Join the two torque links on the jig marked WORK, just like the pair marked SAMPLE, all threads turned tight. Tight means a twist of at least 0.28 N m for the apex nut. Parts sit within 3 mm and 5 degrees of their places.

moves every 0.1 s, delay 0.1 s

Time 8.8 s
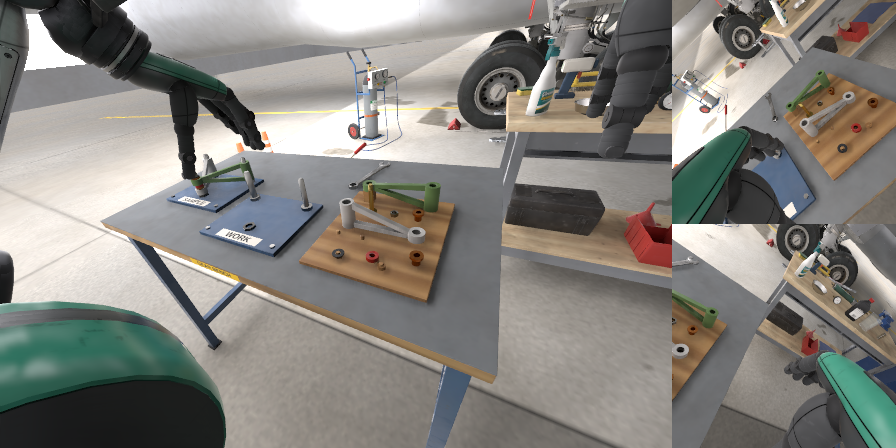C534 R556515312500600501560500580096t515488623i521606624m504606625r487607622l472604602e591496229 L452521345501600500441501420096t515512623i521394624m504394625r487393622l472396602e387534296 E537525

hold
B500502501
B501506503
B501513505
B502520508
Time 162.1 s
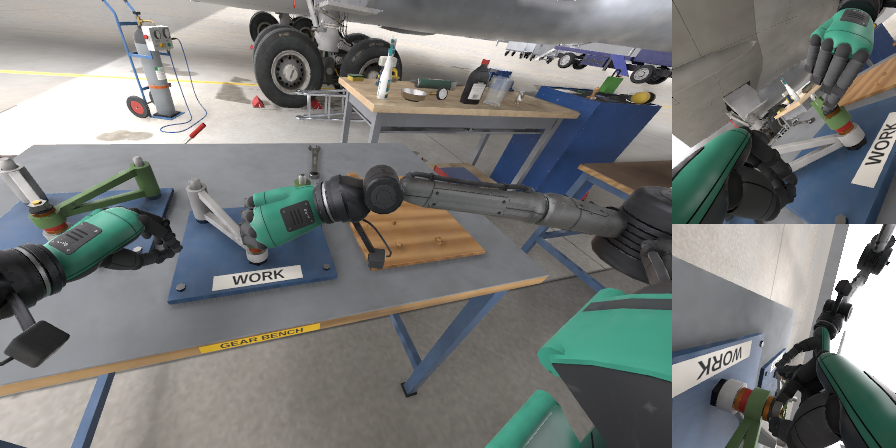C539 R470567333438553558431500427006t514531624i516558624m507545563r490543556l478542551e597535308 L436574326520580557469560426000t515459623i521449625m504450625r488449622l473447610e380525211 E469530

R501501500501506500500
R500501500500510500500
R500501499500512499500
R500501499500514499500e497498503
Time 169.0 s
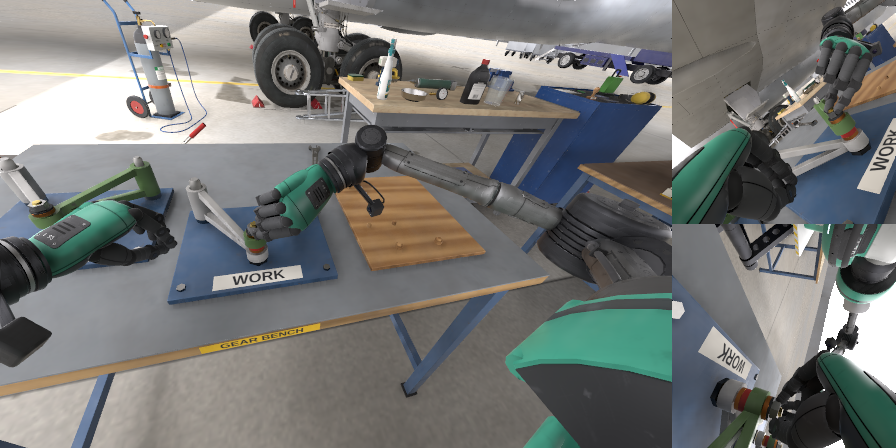C540 R473566334417553514483500401008t513530625i516561624m507545563r490543556l478542551e588543314 L436569324520580557469560426000t515459623i521449625m504450625r488449622l473447610e380521208 E469530

R521476495t501492500i500509501m500499504r500499502l500500502 L498484494
R522471495t501489500i499515501r500498506l501498505 L498484494
R522466496t501485500i499519501m500498508r500499505l500499503 L498483494
R521465496t501486499i499517500m499500506r500499503l501498505 L498484494m500501500
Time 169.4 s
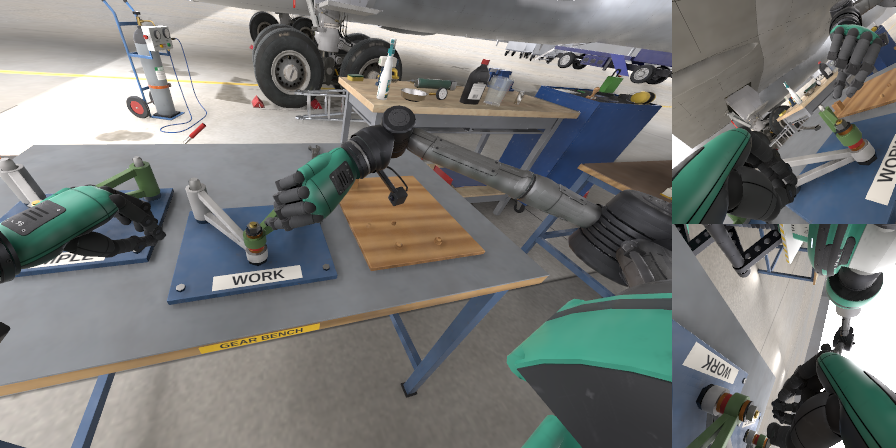C539 R481556332417553515483501401018t513523625i516569625m507544566r490541558l478541553e595538310 L435563321521580557469560427000t515459623i521449625m504450625r488449622l473447610e380516205 E469530

R518470496t501491500i500509500m499500506r500500502l500499504 L498486495
R513478497r500500502 L499490497
R507488499m500500502r500500502 L499494499t501497500
Rr500500502l500500501
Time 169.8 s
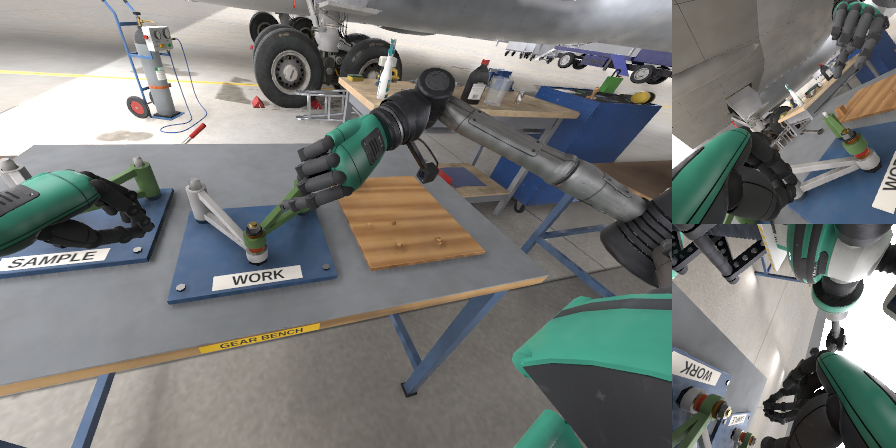C539 R489544331417553515483501401039t514509624i515584625m506543573r490541563l478539558e599534306 L434557320521580557469560427000t515459623i521449625m504450625r488449622l473447610e381511202 E469530

Rr500500502
Rr500500502
L500500499
hold
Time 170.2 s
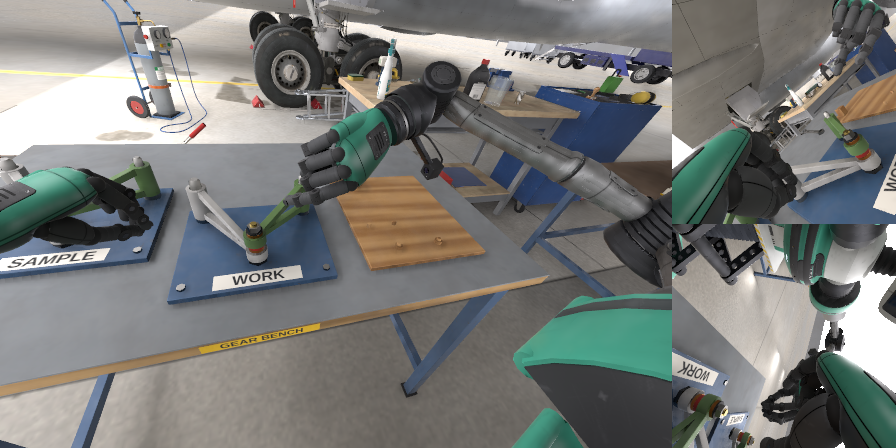C539 R489543331417553514483500401039t515509625i515584625m506543574r490541565l478539559e599534306 L434556319521580557469560427000t515459624i521449626m504450625r488449622l473447610e382510201 E469530

hold
hold
hold
hold
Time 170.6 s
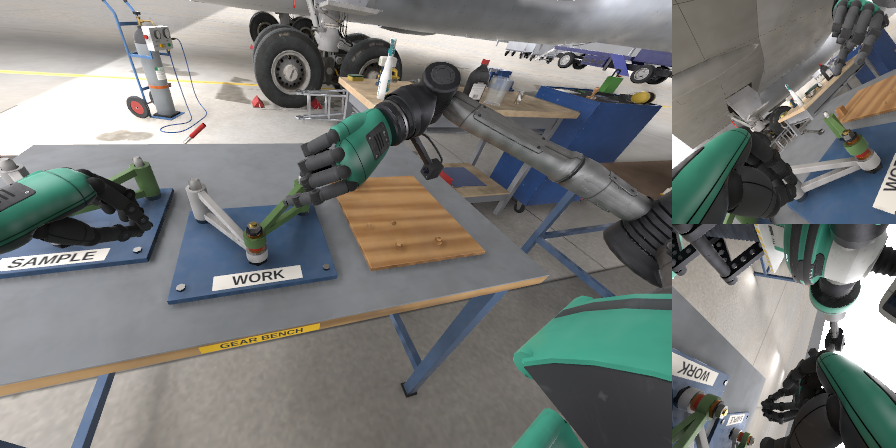C539 R489543331417553514483500401039t515509625i515584625m506543574r490541566l478539559e599534306 L434556319521580557469560427000t515459624i521449626m504450625r488449622l473447610e381510201 E469530

hold
hold
hold
hold
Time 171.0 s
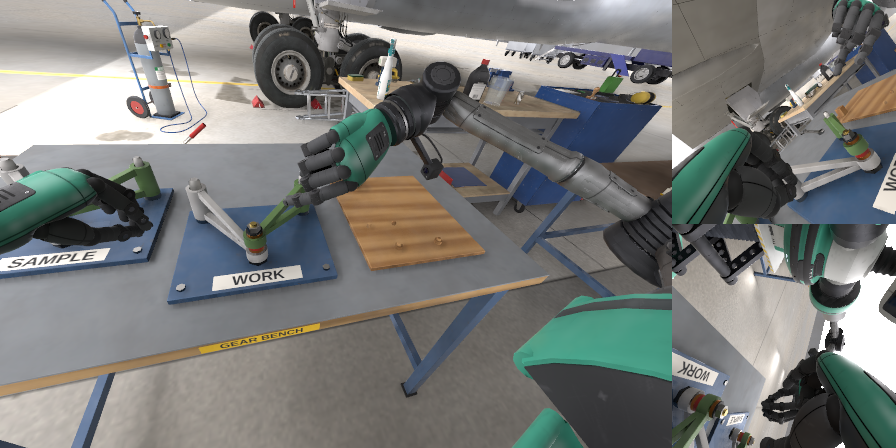C539 R489543331417553514483500401039t515509625i515584625m506543574r490541566l478539559e599534306 L434556319521580557469560427000t515459624i521449626m504450625r488449622l473447610e381510201 E469530

done
